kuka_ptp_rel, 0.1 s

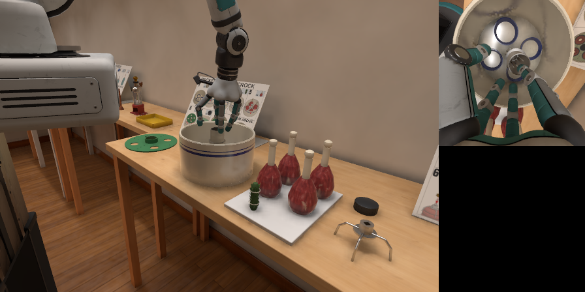R joints -30 35 116 27 27 17, 460 287 1042, -3 22 -98, 98 -18 -7, 88, tips 0 -65 146, 24 -3 155, 38 52 146, -13 22 156, -26 -2 155. Torso joints 891. Base. Camera 170 -446 1269, 34 87 -36, 93 -36 2

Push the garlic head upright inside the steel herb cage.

PTP_REL {A1 -0.02, A2 1.20, A3 -0.06, A4 1.20, A5 -1.26, A6 0.14}
